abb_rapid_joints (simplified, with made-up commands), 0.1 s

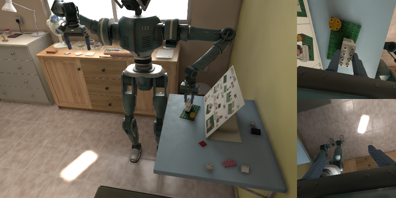R joints -3 117 33 125 -51 96 -134, 292 -297 447, 0 0 -100, 0 -100 0, 110. L joints 49 90 -90 133 -119 62 37, 239 350 92, -2 0 -100, -24 -97 0, 30. Torso joints 489. Base. Camera 1309 333 862, -79 -18 -58, -20 98 -4
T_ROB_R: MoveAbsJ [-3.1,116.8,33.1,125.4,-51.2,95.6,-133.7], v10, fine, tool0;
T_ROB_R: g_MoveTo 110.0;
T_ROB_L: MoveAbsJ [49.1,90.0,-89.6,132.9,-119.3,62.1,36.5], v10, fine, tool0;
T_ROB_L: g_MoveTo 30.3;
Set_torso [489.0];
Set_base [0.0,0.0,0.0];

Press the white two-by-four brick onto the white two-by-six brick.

T_ROB_L: MoveAbsJ [47.8,89.4,-90.6,132.0,-121.6,60.6,36.1], v80, fine, tool0;
T_ROB_L: g_MoveTo 0.0;
